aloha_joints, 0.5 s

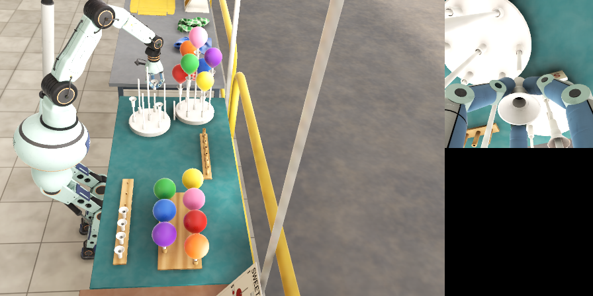R joints -27 22 104 -6 47 -2, 415 215 201, 0 0 -100, 85 53 0, 11, tips 0 -13 145, 12 7 145, -13 7 145. Torso joints 252. Base. Camera 143 -1703 1435, 26 72 -65, 96 -27 8
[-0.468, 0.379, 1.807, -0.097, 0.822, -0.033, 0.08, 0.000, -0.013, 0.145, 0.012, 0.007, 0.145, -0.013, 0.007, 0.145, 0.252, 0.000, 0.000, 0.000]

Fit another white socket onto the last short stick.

[-0.467, 0.406, 1.821, -0.100, 0.780, -0.029, 0.00, 0.000, -0.004, 0.141, 0.001, 0.001, 0.139, 0.000, -0.001, 0.138, 0.252, 0.000, 0.000, 0.000]
